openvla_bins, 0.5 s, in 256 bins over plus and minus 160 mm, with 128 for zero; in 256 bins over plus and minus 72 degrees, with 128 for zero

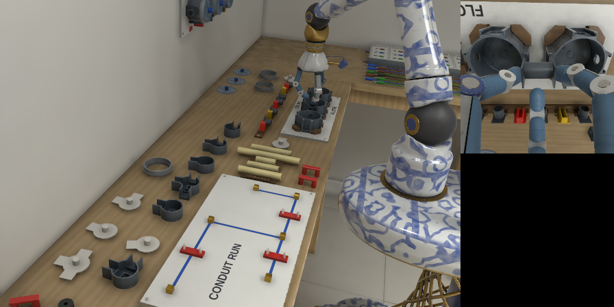R 252 -179 1513, -2 89 46, -72 31 -62, 27, tips 0 -25 146, 24 14 147, -9 5 141. Base. Camera 655, 5 -87 -49

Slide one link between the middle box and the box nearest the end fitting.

127 133 131 128 128 129 21 128 128 128 128 128 128 128 128 128 128 128 128
